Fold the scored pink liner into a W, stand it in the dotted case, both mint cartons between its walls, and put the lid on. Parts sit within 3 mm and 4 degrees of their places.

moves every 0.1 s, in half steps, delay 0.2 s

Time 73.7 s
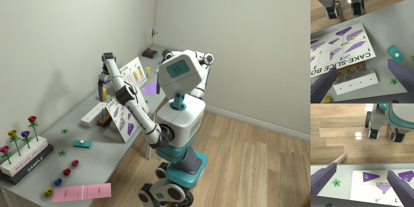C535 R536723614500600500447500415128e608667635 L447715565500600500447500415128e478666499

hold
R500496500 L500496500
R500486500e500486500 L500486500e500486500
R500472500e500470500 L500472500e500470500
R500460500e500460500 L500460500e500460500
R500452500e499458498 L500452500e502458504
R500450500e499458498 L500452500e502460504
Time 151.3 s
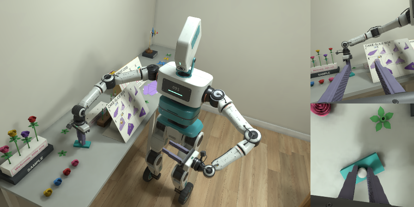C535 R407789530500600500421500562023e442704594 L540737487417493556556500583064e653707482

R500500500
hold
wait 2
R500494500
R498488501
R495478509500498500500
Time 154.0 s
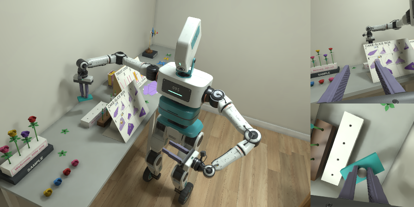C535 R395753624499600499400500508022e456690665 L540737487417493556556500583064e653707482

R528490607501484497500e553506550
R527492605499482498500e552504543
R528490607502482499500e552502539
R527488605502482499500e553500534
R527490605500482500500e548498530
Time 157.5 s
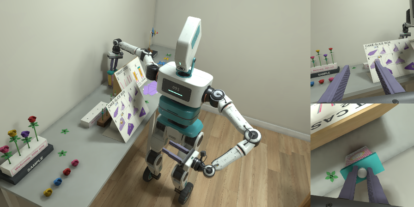C535 R427755730486599497415486448022e500695691 L540737487417493556556500583064e653707482

R496506500498498483500
R497506499502500486500
R500504500505500491500
R502504499508500494500
R503504501
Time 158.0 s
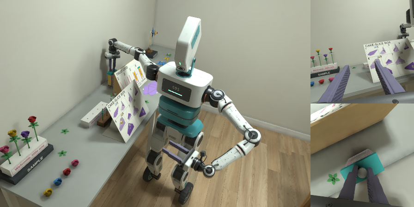C535 R426756730498600497415497448022e488692688 L540737487417493556556500583064e653707482

R504502503504500498500
hold
hold
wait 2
R503500501
hold
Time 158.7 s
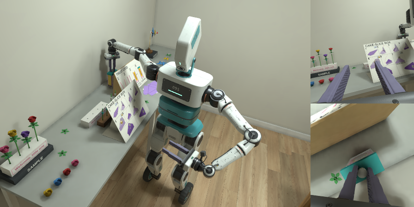C535 R427757730500600500415500448022e489692688 L540737487417493556556500583064e653707482

R501500502
hold
hold
R500504500
R500510500
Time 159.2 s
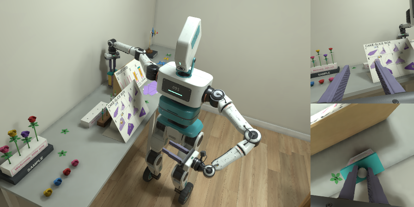C535 R427757731500600500415500448022e489692688 L540737487417493556556500583064e653707482

R500512500
R500512500500500500512
hold
hold
hold
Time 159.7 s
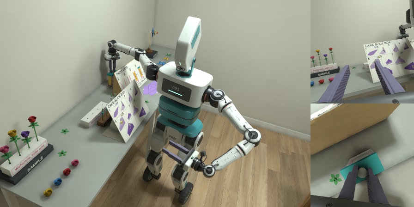C535 R427759731500600500415500448032e489693688 L540737487417493556556500583064e653707482

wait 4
R499502498
hold
hold
hold
R500492500
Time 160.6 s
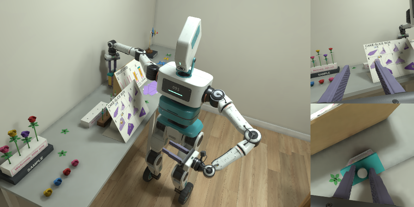C535 R427759730500600500415500448034e490693688 L540737487417493556556500583064e653707482

R500480500
R500462500
R503444496
R505428493
R511418490500500500525
R512414488e507464501
